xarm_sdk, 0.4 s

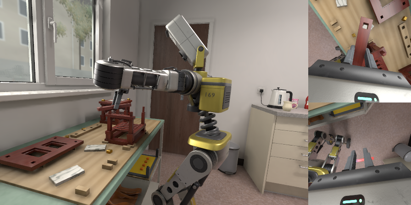R 300 -340 241, 0 1 -100, 42 -91 0, 22. L 312 343 234, 7 24 -97, 95 -31 -1, 29. Base. Camera -289 789 357, 62 -78 -13, -78 -62 5
right.set_servo_cartesian([300.0, -340.4, 240.8, -179.8, -0.2, 25.0])
right.set_gripper_position(169)
left.set_servo_cartesian([312.1, 342.6, 234.1, -179.5, -14.3, 72.0])
left.set_gripper_position(224)
base.move(0.0, 0.0, 0.0)

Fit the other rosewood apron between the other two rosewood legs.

right.set_servo_cartesian([299.5, -340.5, 240.7, -179.7, -0.2, 25.0])
left.set_servo_cartesian([369.9, 241.0, 264.7, -181.2, -15.1, 51.7])
left.set_gripper_position(3)
